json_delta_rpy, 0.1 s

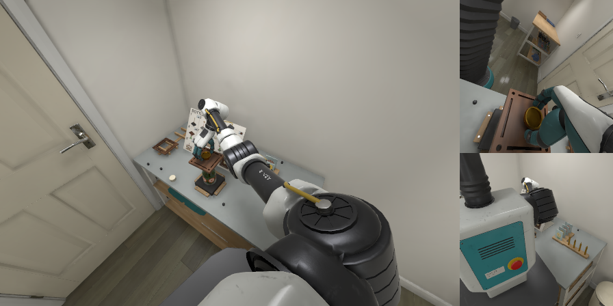R 549 -333 972, 0 0 -100, 0 100 0, 50, tips 15 14 125, 23 79 125, 6 79 125, -10 40 66, -21 39 60. Base. Head -41 46. Camera 53 -58 1559, 52 -46 -72, -66 -75 0

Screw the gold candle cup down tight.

{"arm": {"grip": 0.41, "thumb": {"thumb_x": 0.0, "thumb_y": 1.6, "thumb_z": 0.0}, "index": {"index_x": 0.0, "index_y": -2.4, "index_z": 0.0}, "middle": {"middle_x": 0.0, "middle_y": -2.4, "middle_z": 0.0}}}
